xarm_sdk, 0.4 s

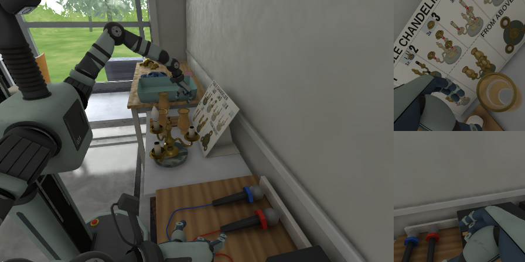R 458 -419 287, 41 72 -57, 87 -49 1, 47, tips 12 -1 104, 12 79 105, 5 37 62, -9 34 55. L 536 392 193, -27 0 -96, -96 1 27, 50, tips 13 -8 105, 19 -70 105, 5 -71 105, -8 -33 55. Base. Camera 403 -609 648, 18 82 -55, 98 -21 1
right.set_servo_cartesian([457.6, -419.0, 287.4, 179.5, -55.4, 61.0])
right.set_gripper_position(493)
right.move_thumb(12.4, -1.4, 104.3)
right.move_index(12.4, 79.4, 105.3)
right.move_middle(5.0, 36.5, 62.4)
right.move_ring(-8.6, 33.6, 55.2)
left.set_servo_cartesian([535.8, 392.0, 192.8, 164.1, -0.1, -90.6])
left.set_gripper_position(523)
left.move_thumb(12.6, -8.1, 104.7)
left.move_index(19.5, -70.1, 105.2)
left.move_middle(4.9, -70.6, 105.1)
left.move_ring(-8.3, -33.4, 55.1)
base.move(0.0, 0.0, 0.0)

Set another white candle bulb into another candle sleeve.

right.set_servo_cartesian([457.6, -418.6, 287.5, 179.5, -55.4, 61.0])
right.set_gripper_position(491)
right.move_thumb(12.4, -2.0, 104.4)
right.move_index(12.5, 79.5, 105.3)
right.move_middle(5.0, 36.7, 62.2)
left.set_servo_cartesian([547.6, 448.1, 139.2, 165.5, -0.1, -79.1])
left.set_gripper_position(528)
left.move_thumb(12.7, -7.8, 104.7)
left.move_index(19.4, -70.2, 105.2)
left.move_middle(4.9, -70.8, 105.1)
left.move_ring(-8.3, -33.4, 55.2)
base.move(-0.1, 0.0, 0.0)
